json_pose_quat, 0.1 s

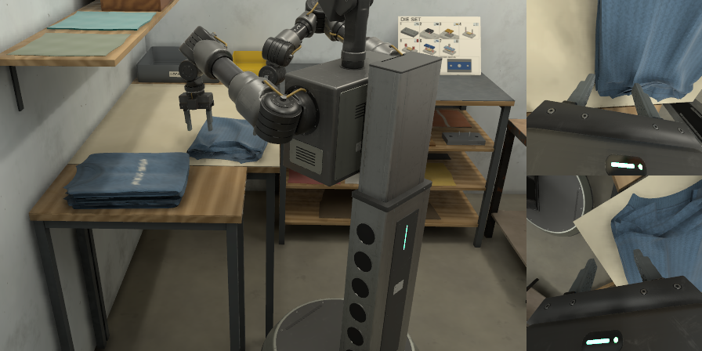R 429 -41 83, 6 8 -100, 84 53 9, 66. L 630 91 84, -10 -2 -100, -84 -53 9, 66. Base. Camera -836 1157 803, 65 -61 -45, -68 -73 0
{"right": {"position": [0.429, -0.041, 0.083], "rotation": [0.005, 0.481, 0.875, 0.048], "gripper": 0.066}, "left": {"position": [0.630, 0.091, 0.084], "rotation": [0.031, 0.875, -0.483, -0.037], "gripper": 0.066}, "base": [0.000, 0.000, 0.000]}

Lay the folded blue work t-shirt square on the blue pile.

{"right": {"position": [0.437, -0.034, 0.072], "rotation": [-0.001, 0.478, 0.877, 0.055]}, "left": {"position": [0.636, 0.100, 0.073], "rotation": [0.029, 0.876, -0.479, -0.046]}}
